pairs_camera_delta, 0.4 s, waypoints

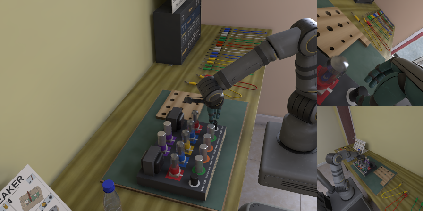R 201 47 1138, 6 83 55, 43 -52 74, 27, tips 13 20 104, 17 60 105, 3 59 106. Base. Camera 781, -5 -83 -55

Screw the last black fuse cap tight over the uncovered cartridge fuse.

position x=-1 y=+2 z=-2 rotation rx=-3.2 ry=-51.3 rz=-34.2 grip=-1 thumb thumb_x=+0 thumb_y=+0 thumb_z=+0 index index_x=+0 index_y=-1 index_z=+0 middle middle_x=+0 middle_y=+0 middle_z=+0 | base forward=+0 left=+0 turn_left=+0.0
